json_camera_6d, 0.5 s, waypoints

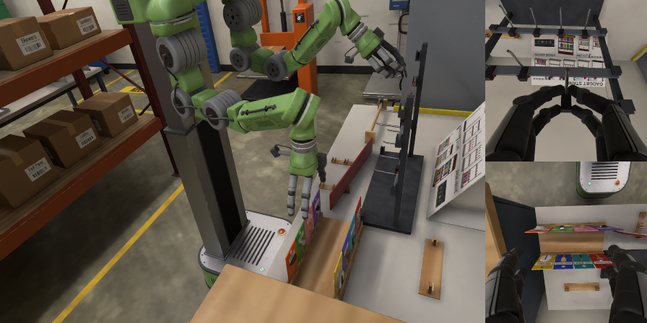R 172 86 903, 17 81 56, 46 -57 68, 126, tips 18 -74 147, 18 74 147, -18 74 147, -18 -74 147. L 474 -285 1056, 74 67 7, 45 -57 68, 3, tips 19 9 145, 18 -10 145, -18 -15 147, -18 15 147. Base. Camera 863, -17 -81 -56
{"right": {"position": [0.172, 0.086, 0.903], "rotation": [-0.873, -0.144, 0.467, 0.458, -0.571, 0.681], "gripper": 0.126, "thumb": [0.018, -0.074, 0.147], "index": [0.018, 0.074, 0.147], "middle": [-0.018, 0.074, 0.147], "ring": [-0.018, -0.074, 0.147]}, "left": {"position": [0.474, -0.285, 1.056], "rotation": [-0.494, 0.478, 0.727, 0.452, -0.573, 0.684], "gripper": 0.003, "thumb": [0.019, 0.009, 0.145], "index": [0.018, -0.010, 0.145], "middle": [-0.018, -0.015, 0.147], "ring": [-0.018, 0.015, 0.147]}, "base": [0.000, 0.000, 0.000]}

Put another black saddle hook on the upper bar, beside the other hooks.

{"right": {"position": [0.172, 0.086, 0.903], "rotation": [-0.873, -0.143, 0.467, 0.458, -0.571, 0.681], "gripper": 0.126, "thumb": [0.018, -0.074, 0.147], "index": [0.018, 0.074, 0.147], "middle": [-0.018, 0.074, 0.147], "ring": [-0.018, -0.074, 0.147]}, "left": {"position": [0.488, -0.248, 1.042], "rotation": [-0.460, 0.503, 0.732, 0.460, -0.570, 0.681], "gripper": 0.000, "thumb": [0.019, 0.011, 0.146], "index": [0.018, -0.011, 0.145], "middle": [-0.018, -0.009, 0.145], "ring": [-0.018, 0.010, 0.145]}, "base": [0.000, 0.000, 0.000]}
